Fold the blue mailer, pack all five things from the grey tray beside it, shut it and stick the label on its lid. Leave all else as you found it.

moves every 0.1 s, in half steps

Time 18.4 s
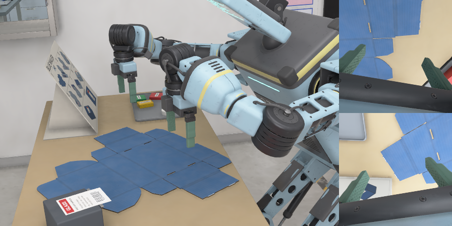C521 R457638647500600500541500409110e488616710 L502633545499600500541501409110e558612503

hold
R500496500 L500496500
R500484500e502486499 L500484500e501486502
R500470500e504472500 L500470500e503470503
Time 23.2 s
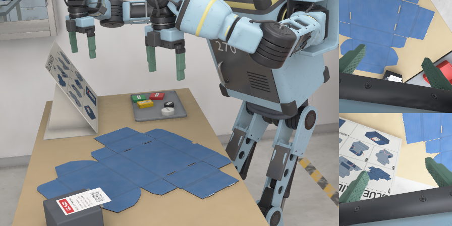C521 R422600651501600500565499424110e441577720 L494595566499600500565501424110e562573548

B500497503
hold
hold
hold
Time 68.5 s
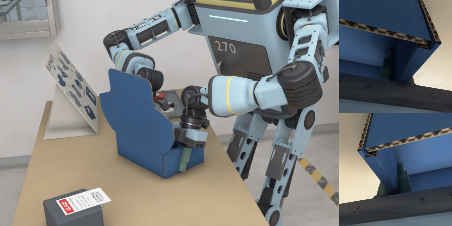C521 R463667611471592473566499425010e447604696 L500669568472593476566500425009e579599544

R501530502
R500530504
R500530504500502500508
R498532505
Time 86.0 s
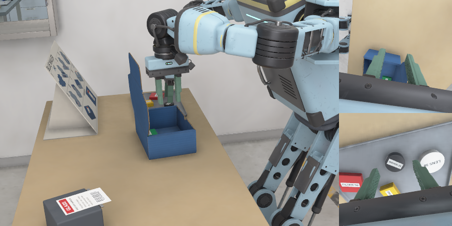C521 R491663706491600499517500401065e524591777 L495615567500600500403500475039e559568525

R500532500
R500528500500498500500
R500518500
hold
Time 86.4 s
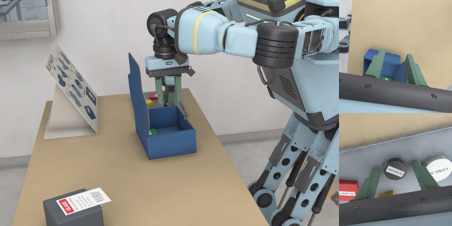C521 R491670706492600499517500402065e524593776 L495615567500600500403500475039e559568525

hold
R500498500500500500494
hold
R500500500500500500494
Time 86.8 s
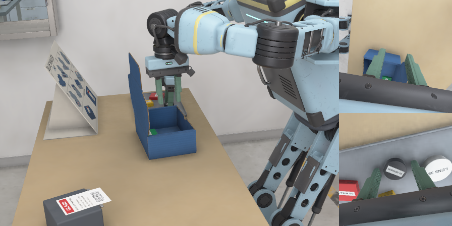C521 R491670706492600499517500402053e524593776 L495615567500600500403500475039e559568525

hold
R500500500500500500494
hold
R500500500500500500494
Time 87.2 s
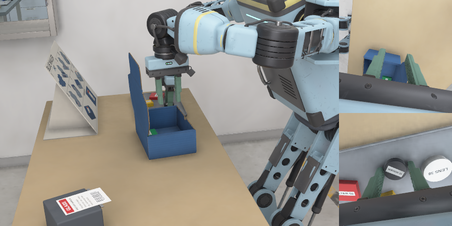C521 R491670706492600499517500402042e524593776 L495615567500600500403500475039e559568525

hold
R500500500500500500494
hold
R500500500500500500494
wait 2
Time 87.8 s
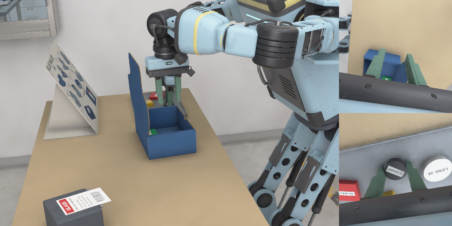C521 R491670706492600499517500402041e524593776 L495615567500600500403500475039e559568525

R500476500
R501450497
R500428485
R502420467
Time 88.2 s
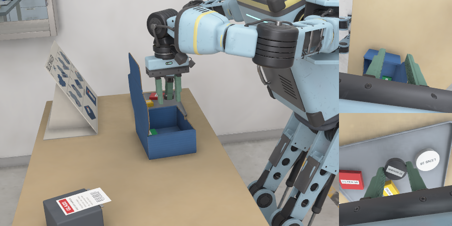C521 R491658704491600498517500401041e524591777 L495615567500600500403500475039e559568525

R502430439
R503446415500498500500e441498442
R504458402e432500426
R506466399500498500500e434502419
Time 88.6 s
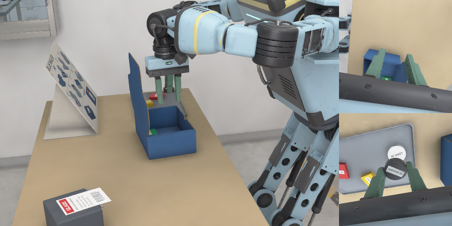C521 R492647686491600499518500402041e512589765 L495615567500600500403500475039e559568525

R507476398500498500500
R507482396500496500500
R506490395
R505498393498496501500
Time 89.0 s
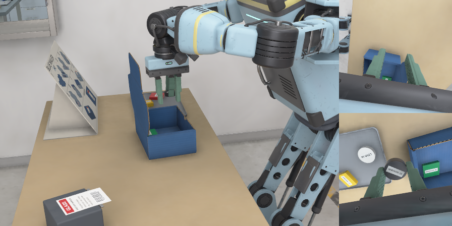C521 R494644663492600499520500402041e500592744 L495615567500600500403500475039e559568525

R505502393e468506396
R506500395e474498396
R506500395500498500500
R506500395500496500500
